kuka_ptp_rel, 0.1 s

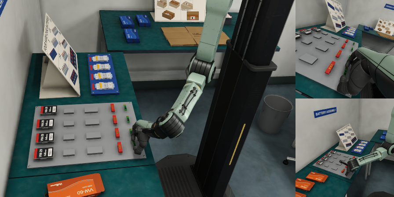R joints -53 2 86 -37 -107 146, 409 188 16, 35 0 -94, -2 -100 0, 21, tips 22 28 128, 23 84 131, 8 53 83, -13 49 74. Torso joints 771. Base. Camera 628 1054 911, -23 -77 -59, -97 21 9

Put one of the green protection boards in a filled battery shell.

PTP_REL {A1 1.06, A2 -0.61, A3 1.81, A4 -0.49, A5 -0.61, A6 -1.97}
GRIP(17.9)
